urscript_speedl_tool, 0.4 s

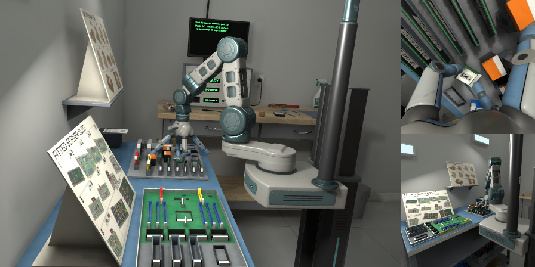R -59 452 1515, 0 100 0, -32 0 95, 40, tips 0 -29 158, 123 0 138, 0 29 158, -124 0 138. Base. Camera 486, 1 22 97, 100 -7 0

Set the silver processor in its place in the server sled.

speedl(in_tool([0.000, 0.000, 0.000, 0.00, 0.00, 0.00]), a=5)
rq_move(200)
set_thumb([0.000, 0.000, 0.000])
set_index([0.000, 0.000, 0.000])
set_middle([0.000, -0.013, 0.000])
set_ring([0.000, 0.000, 0.000])
set_base([0.000, 0.000, 0.000])
